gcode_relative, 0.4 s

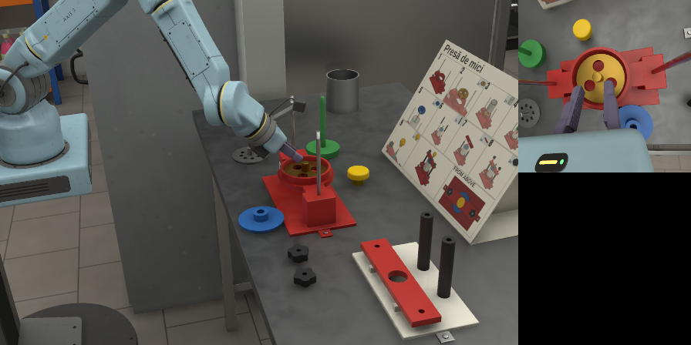R 614 -324 114, 69 4 -72, 5 -100 -1, 30. Base. Camera 301 -1507 736, 17 86 -47, 97 -22 -5

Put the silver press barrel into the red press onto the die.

G91 G1 X-8.4 Y42.6 Z8.9 A0.0 B0.0 C0.0 S26.3
